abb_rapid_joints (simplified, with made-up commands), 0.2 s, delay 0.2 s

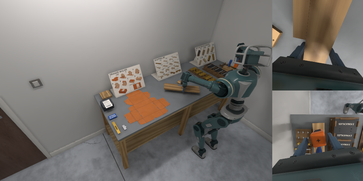R joints 113 67 -125 38 -83 98 -45, 382 -692 212, -22 -5 -97, -23 97 0, 66. L joints 100 35 -124 97 -84 60 106, 471 178 53, 1 -1 -100, -75 67 -1, 76. Torso joints 415. Base. Camera -408 1347 1193, 66 -38 -65, -51 -86 -2
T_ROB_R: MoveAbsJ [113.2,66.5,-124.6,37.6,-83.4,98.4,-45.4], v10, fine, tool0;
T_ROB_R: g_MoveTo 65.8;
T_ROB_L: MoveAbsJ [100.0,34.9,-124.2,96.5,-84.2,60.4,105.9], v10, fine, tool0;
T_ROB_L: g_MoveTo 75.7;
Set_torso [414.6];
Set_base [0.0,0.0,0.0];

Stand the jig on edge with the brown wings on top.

T_ROB_R: MoveAbsJ [118.6,62.6,-123.0,32.9,-84.5,107.3,-39.2], v200, fine, tool0;
T_ROB_R: g_MoveTo 79.8;
T_ROB_L: MoveAbsJ [105.9,39.1,-120.5,106.1,-90.4,55.8,108.0], v300, fine, tool0;
T_ROB_L: g_MoveTo 65.8;
Set_base [0.0,0.1,0.0];
